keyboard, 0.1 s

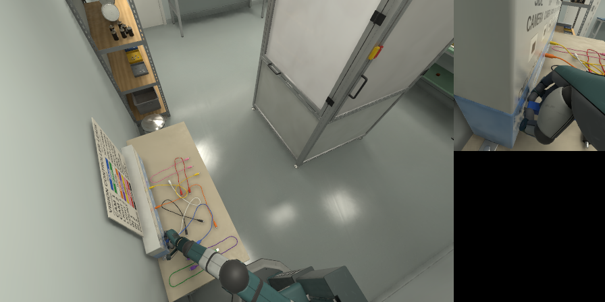R -327 1240 195, -52 83 -21, -39 -1 92, 4, tips 14 34 106, 18 60 108, 7 45 62. Base. Camera 1283, 1 84 54, 100 -1 0

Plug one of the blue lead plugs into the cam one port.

> r2 x4
